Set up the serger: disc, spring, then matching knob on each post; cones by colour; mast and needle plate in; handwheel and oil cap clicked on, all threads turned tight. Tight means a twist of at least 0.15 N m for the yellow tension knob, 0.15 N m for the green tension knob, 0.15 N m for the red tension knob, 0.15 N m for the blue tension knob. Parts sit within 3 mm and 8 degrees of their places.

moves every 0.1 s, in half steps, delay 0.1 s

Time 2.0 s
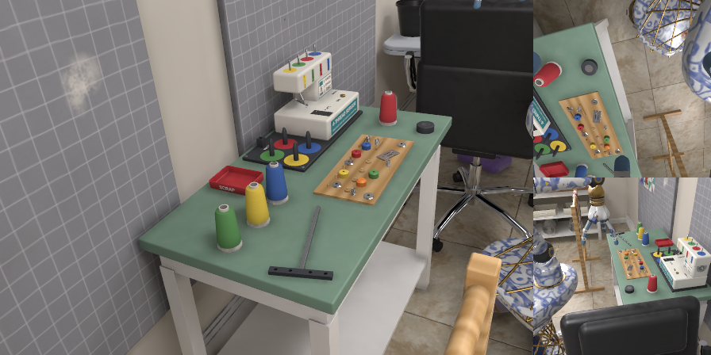C530 R651585618501600500526500403142t500418647i571541647m429541647e727529594

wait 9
R500498500
R500492494t500506500i495497500m505497500
R499486484t500512500i490494500m510494500
R497496465500502500500t500511500i490494500m510494500
R495512445500504500500t500509499i491495499m509495499
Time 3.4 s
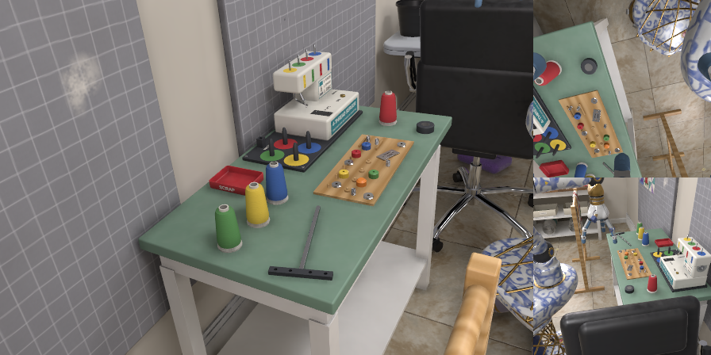C530 R651583616500600500526500403135t500425647i565538647m435538647e728529594

R493528425500506500500t500506500i491495500m509495500
R492540412500508500500t500505500i490495500m510495500
R493548405497510500500t500506500i490494500m510494500
R492552404497510500500t500507500i490494500m510494500
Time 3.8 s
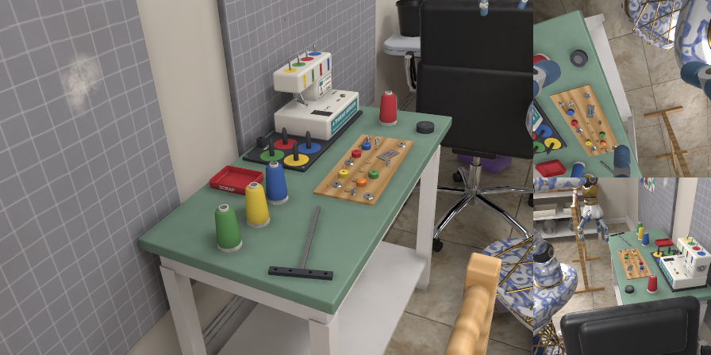C530 R649588602501600501522501402110t500435647i553531647m447531647e729528591

R492554404497510500500t500508500i490494500m510494500
R490556402497510500500t500508500i490494498m510494498
R489556403499512501500t500508500i490494494m510494494
R490556405499512501500t500508500i490494490m510494490
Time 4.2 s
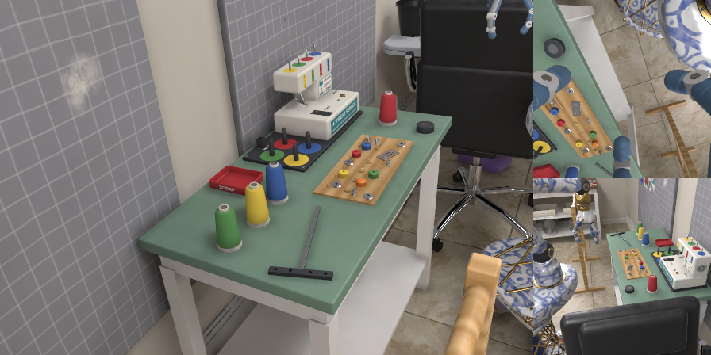C530 R647600582501600501514501401084t500444647i541524646m459524646e727526587

R490558405497512500500t500508500i489494488m511494488
R490558405497514500500t500511495i490494492m510494492
R489560406497514500500t500512491i495497496m505497496
R489560406499514501500t500512489i497499499m503499499
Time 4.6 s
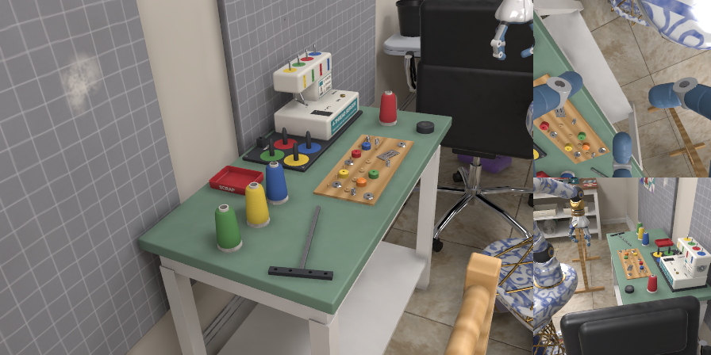C530 R645612562501600501505501400055t500455646i527516634m473516634e718523581

R489558406499514501500t500512490i497498499m503498499
R489560406497514500500t500509494
R489560406496514501500t500505500i495497497m505497497
R489560406497514503500t500507499i484491490m516491490
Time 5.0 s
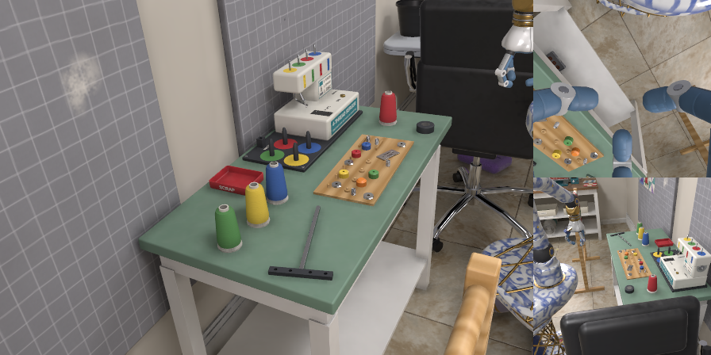C530 R642624543501600501495501400039t500471633i523513633m477513633e705519571

R487560408499514501500t500496500i500500501m500500501
R487560408499514501500t500500499
R487560408499512501500
R487562408497512500500
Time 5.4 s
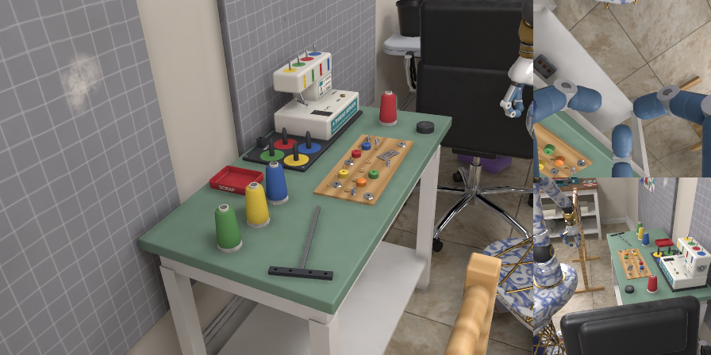C530 R640637523501600501485501401031t500472633i519511631m481511631e691520556

R485562408497512500500
R485562408497512503500
R485562408497512503500
R483562409499510501500e463550414
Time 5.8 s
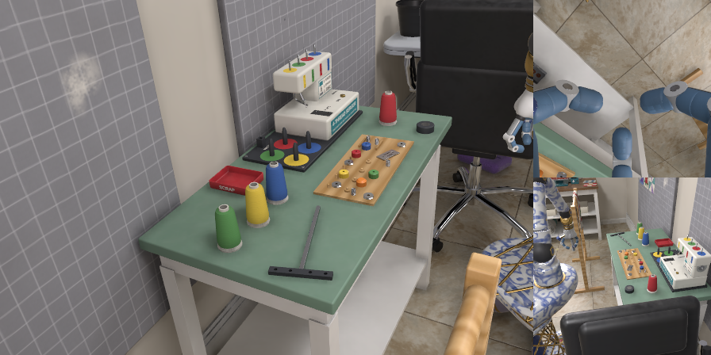C530 R637650504501600501476501403035t500474633i522513633m478513633e678527538

R480564409499510501500
R479562410499508501500
R479556419497506500500
R477550431496506501500
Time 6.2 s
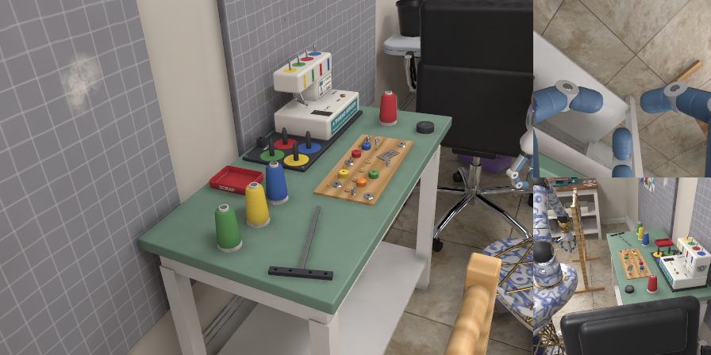C530 R633663486501600501469502405035t500474633i522513633m478513633e671538521

R476538451497504503500
R478526468
R486512485
hold
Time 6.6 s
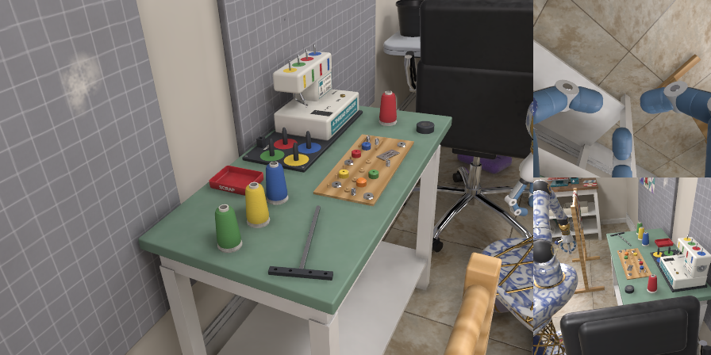C530 R629672474500600501466501406035t500474633i522513633m478513633e666548512

hold
R500500500
hold
hold
hold
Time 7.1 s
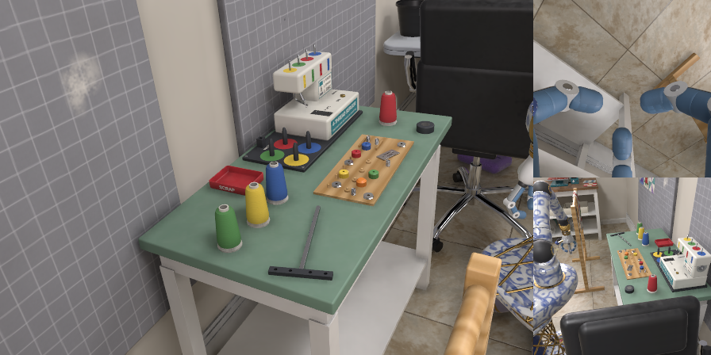C530 R628672474500600500466500406035t500474633i522513633m478513633e666548512

B502500494
B507500484
B512500471
B517500460
B521500450
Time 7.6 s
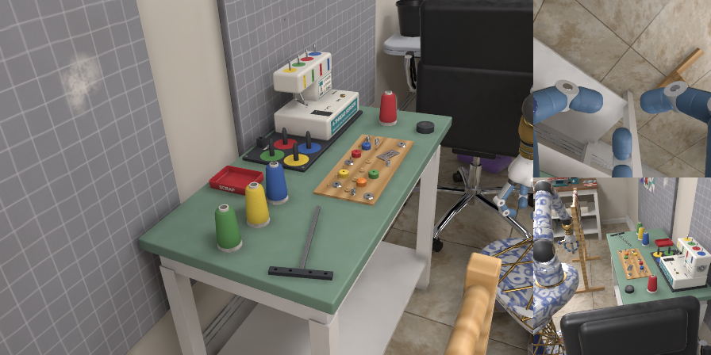C530 R622672477500600500462500407035t500474633i522513633m478513633e661548513

B525500441
B528500433
B530500427
B532499422
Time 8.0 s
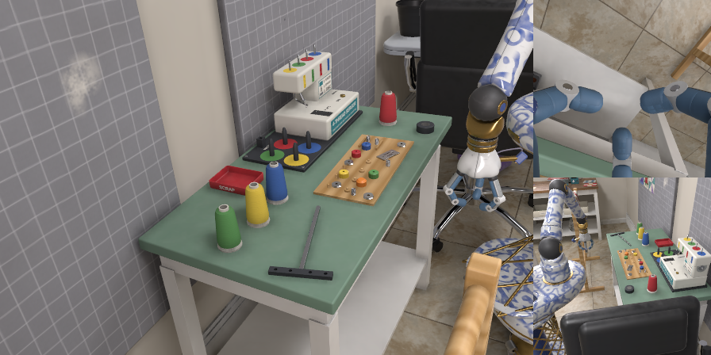C530 R598672492500600500448500415035t500474633i522513633m478513633e643548521

B534499419
B534499419
B534499420
B532499423
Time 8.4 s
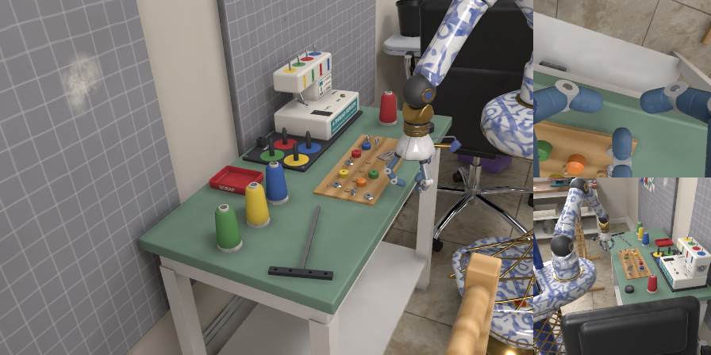C530 R570672518500600500429500429035t500474633i522513633m478513633e620548537

B530499427
B528500434
B525500442
B521500451
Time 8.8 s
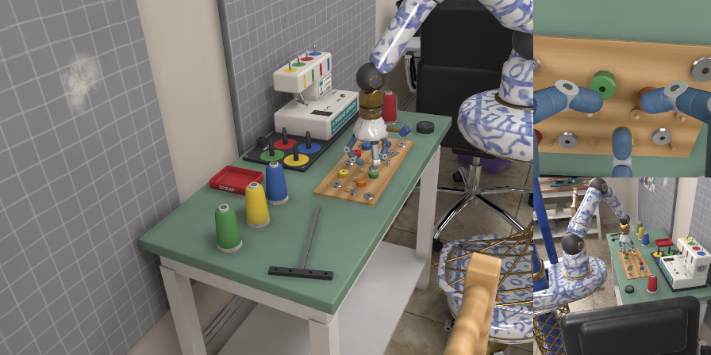C530 R550672548500600500416500446035t500474633i522513633m478513633e603548555

B516500461
B511500472
B506500485
hold
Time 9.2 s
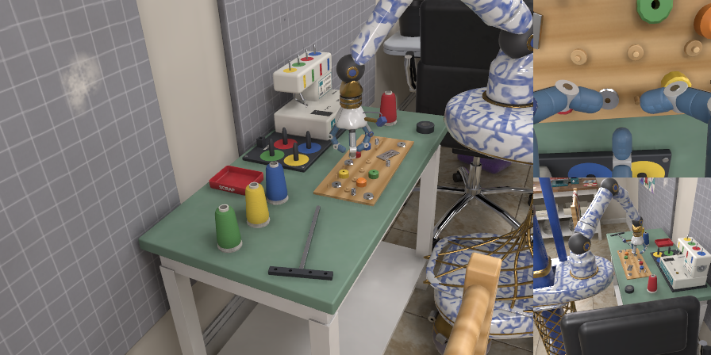C530 R542672566500600500410500456035t500474633i522513633m478513633e596548567

hold
hold
hold
R500506508
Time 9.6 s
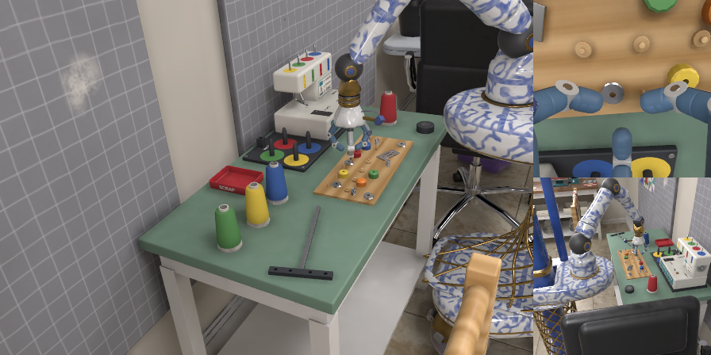C530 R542672568500600500410500457035t500474633i522513633m478513633e595548568

R500514514500502500500
R499526517
R498532513500502500500
R500536508500502500500
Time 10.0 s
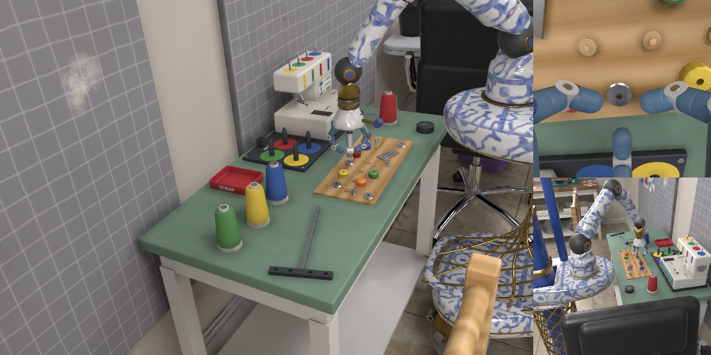C530 R542676570500600500409500458035t500474633i522513633m478513633e593550569

R500536503
R500530500
R500520500
R501510501
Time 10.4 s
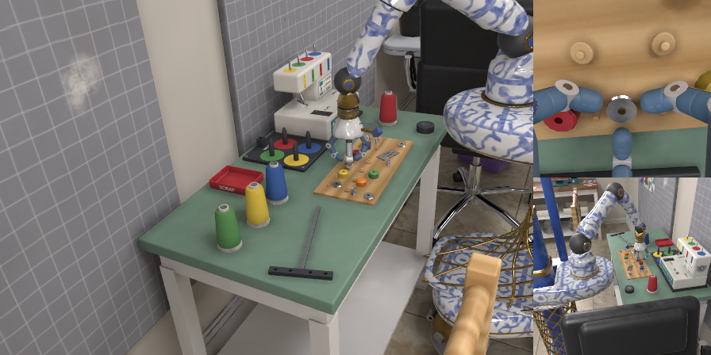C530 R541683571500600500409500459035t500474633i522513633m478513633e590554569

hold
hold
Rt500507500i496498500m504497500
hold
R500502500i496498500m504498500
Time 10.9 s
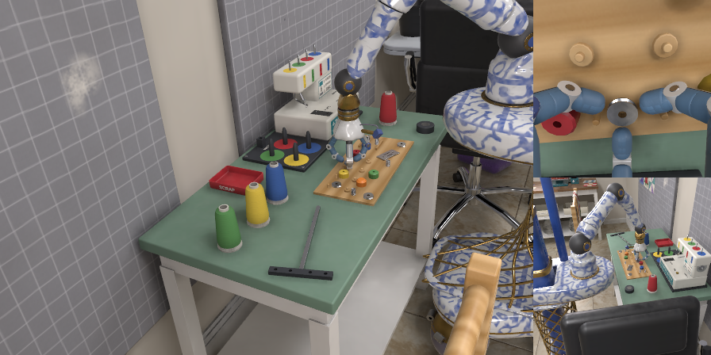C530 R541683571500600500409500459030t500478633i520512632m480511633e589555570

Rt500503500i496498500m504498500
Rt500502500i496498500m504498500
Rt500503500i496498500m504498500
Rt500499499i499499499m501500499
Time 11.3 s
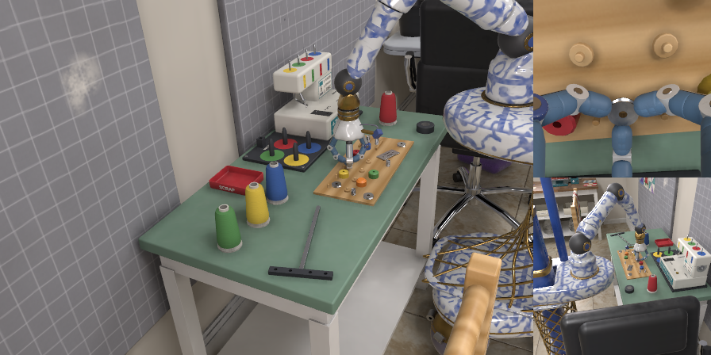C530 R541683571500600500409500459022t500482632i517510632m484509633e589555569

Rt500501498i497498497m504498497
hold
Ri497499498m503498498
Rt500501500i497499499
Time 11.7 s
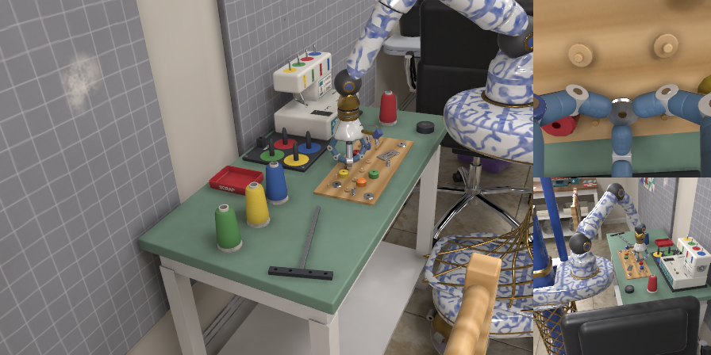C530 R541683571500600500409500459021t500481631i516509631m484509631e589555569

hold
hold
R500496500m503499499
R500484500e500484497
R500466500e499466499
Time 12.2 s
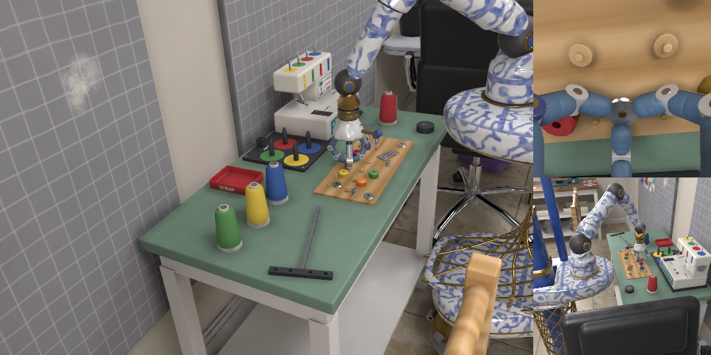C530 R541683571500600500409500459021t500481632i516509632m484508631e589555569

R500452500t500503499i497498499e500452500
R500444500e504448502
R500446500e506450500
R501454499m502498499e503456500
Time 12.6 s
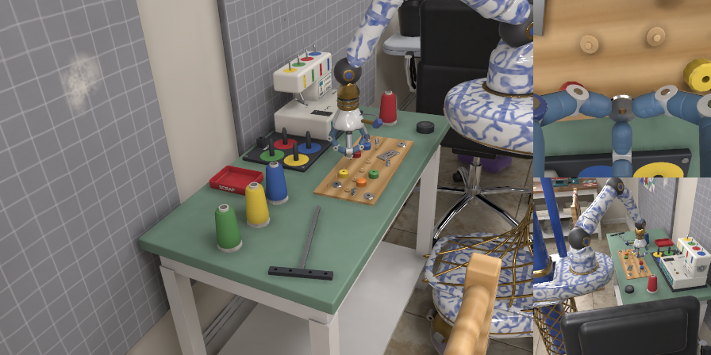C530 R541674571500600500409500459020t500482632i515509632m485508632e590546569

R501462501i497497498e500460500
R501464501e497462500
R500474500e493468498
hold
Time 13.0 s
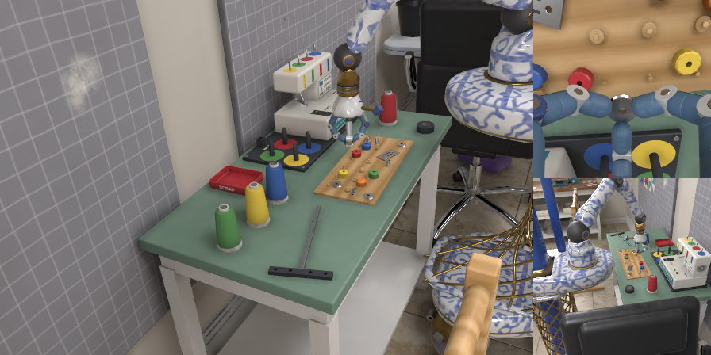C530 R542665571500600500409500459019t500482632i516509632m485508632e590537569

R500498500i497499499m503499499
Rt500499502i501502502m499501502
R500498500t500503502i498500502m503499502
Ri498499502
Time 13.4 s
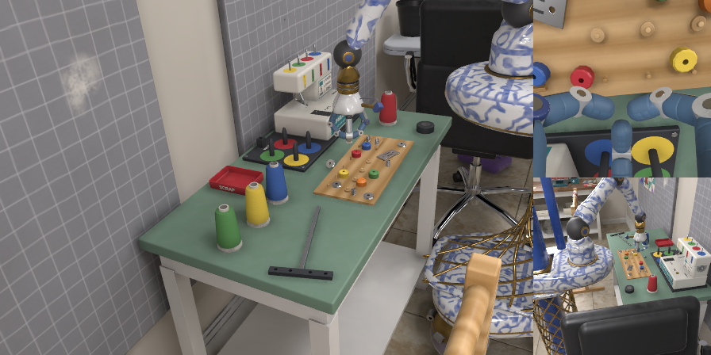C530 R542664571500600500409500459014t500484631i512507631m487507631e589535569

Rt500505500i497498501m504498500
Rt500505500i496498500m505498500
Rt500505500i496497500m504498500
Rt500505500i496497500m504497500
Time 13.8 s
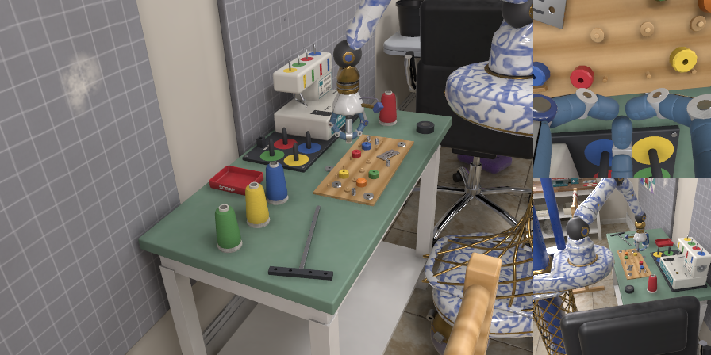C530 R541664571500600500409500459006t500489633i510506633m491505633e589535569

R500494500t500494500i505503500m494503500
R497486500t500487501i511506500m489506500
R486484500500498500500t500482501i515509500m484509500
R470490500500496500500t500487500m488507500
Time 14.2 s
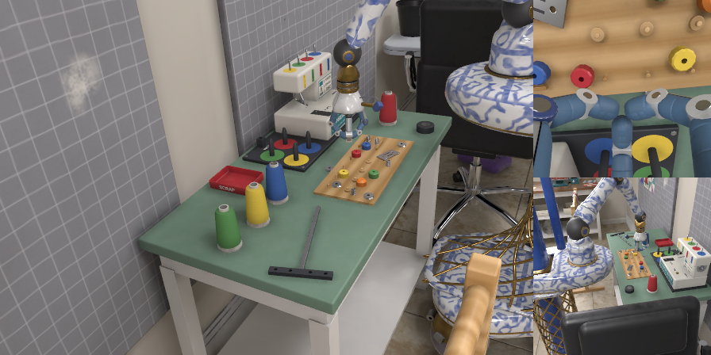C530 R541662571500600500409500459012t500485633i512507633m488507633e590535569

R453506500500492500500
R441524498500488500500t500498499
R441540498500488500500
R448546500500490500500
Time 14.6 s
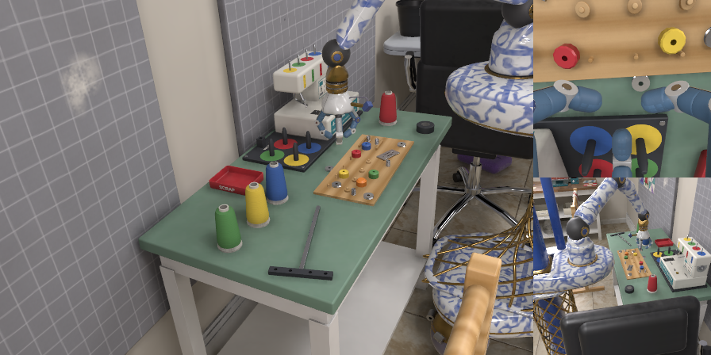C530 R532663571500600500411500454038t500473633i523513633m477513633e586540570

R465544500499492501500
R483536499
R494526500500498503500
hold
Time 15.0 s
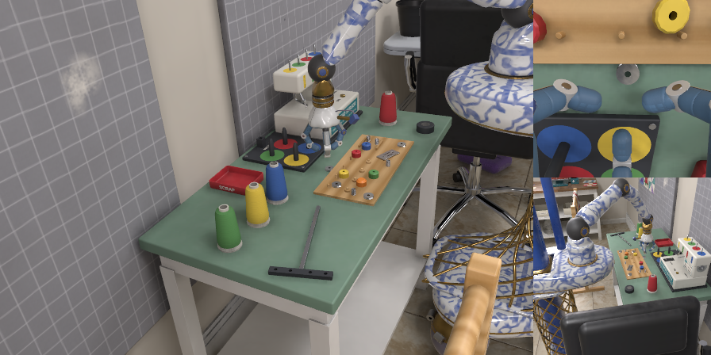C530 R524672571501600500414500449038t500473633i523513633m476513633e580551571

hold
hold
Rt500499500i501501500m499501500
Rt500494501i506504502m494503502
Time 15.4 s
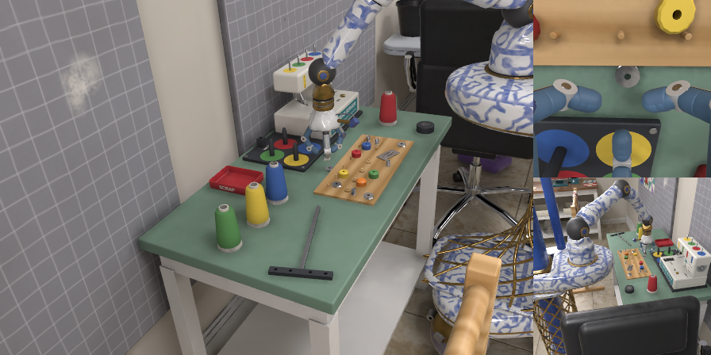C530 R524674571500600500414500448038t500473633i523513633m476514633e580552571

R500500492497492500500t500491506i511506508m490506508
R499500484492484500500t500489509i510505509m490506509
R499502482489478500500t500493507i506503506
R499504482486474500500m498501502
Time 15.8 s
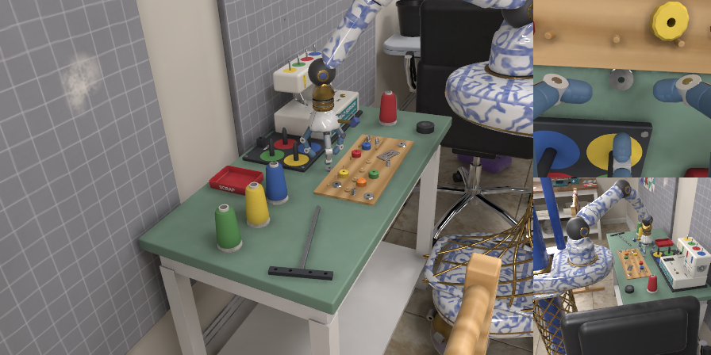C530 R524674568500600496418498442061t500462640i534519641m466520641e580552572

R499508484484474501500t500499501
R499512487486474502500
R499514493487476501500
R500514497489480500500
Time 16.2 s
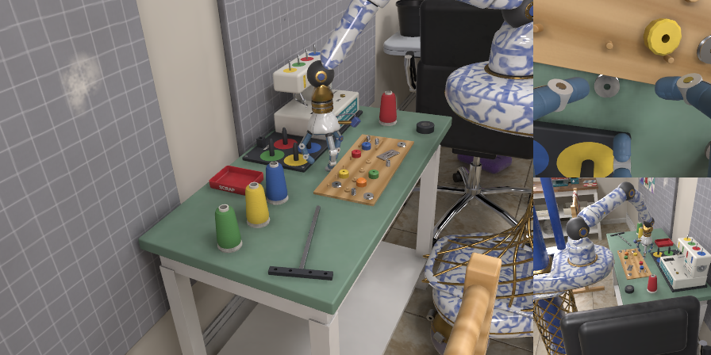C530 R524676565501599487431491428064t500460642i535520642m465520642e578554579

hold
R500502500497496500500
hold
R500500500
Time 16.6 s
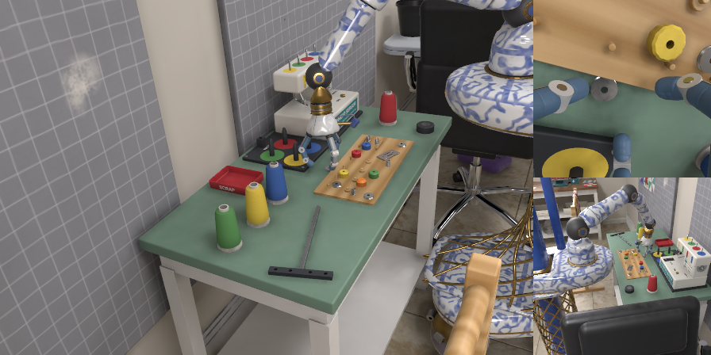C530 R524678565502598483436488424064t500460642i535520642m465520642e577557583

hold
R501502501
R501506501
R500508500
R499508501
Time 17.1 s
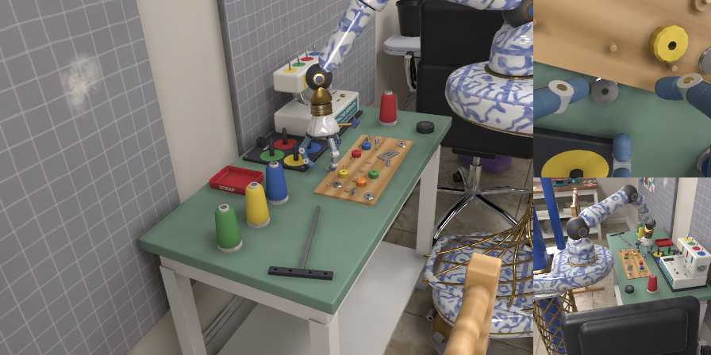C530 R524679565502598482436488424064t500460642i535520642m465520642e577558583

R500508500
R500508500
R500508500
R500508500
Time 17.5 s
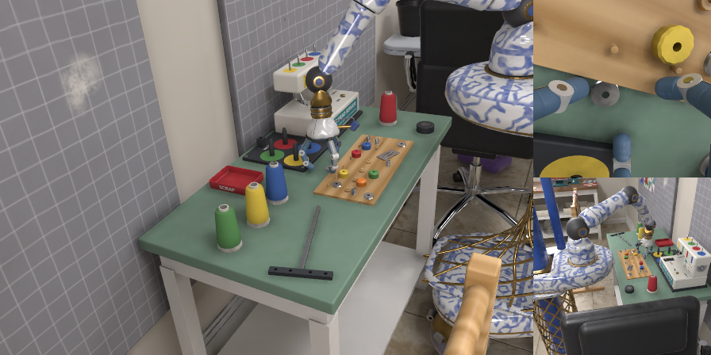C530 R524680565503598482436488424064t500460642i535520642m465520642e577559583

R500508500
R500500500
hold
hold
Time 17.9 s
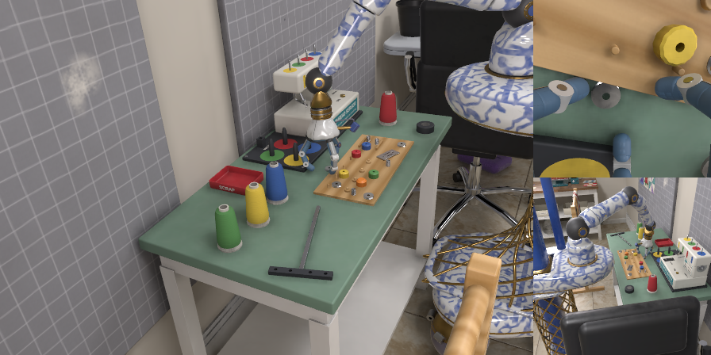C530 R524681565503598483436488424064t500460642i535520642m465520642e577560583

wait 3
R497498494
R493498487
R492498483
R492500483
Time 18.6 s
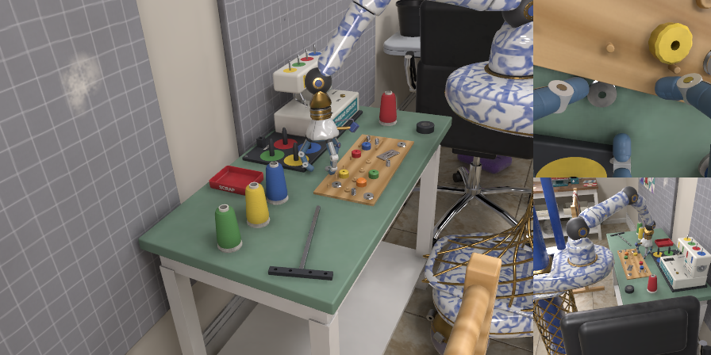C530 R523681564502598483436488424064t500460642i535520642m465520642e576560582

R492500486
R492500486
R491498484
R492498486
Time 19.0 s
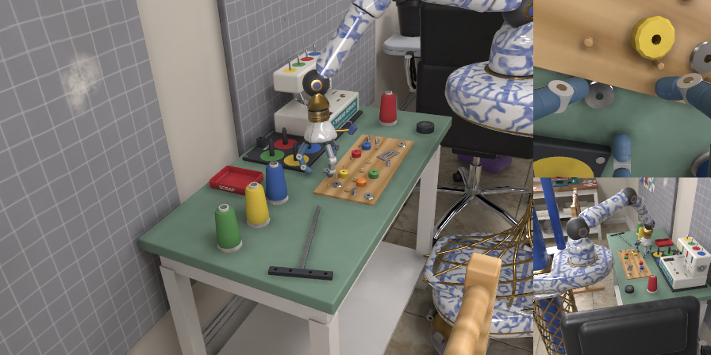C530 R521681560503598483436488424064t500460642i535520642m465520642e576561580

R495500491
hold
hold
hold
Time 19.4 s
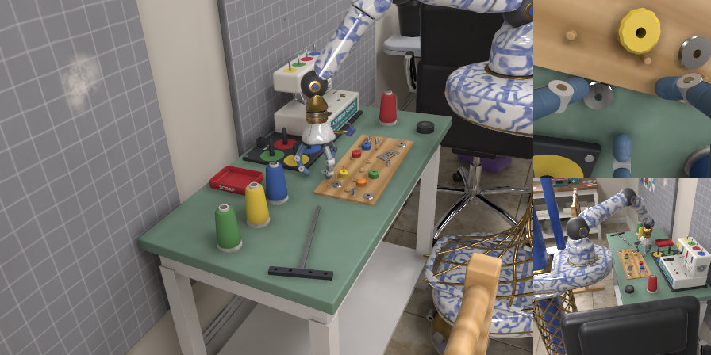C530 R520681558502598483436488424064t500460642i535520642m465520642e576562579

R495500494500504500500
R486498488500510500500
R482500487500512500500
R482500487500512500500
R482500487500512500500
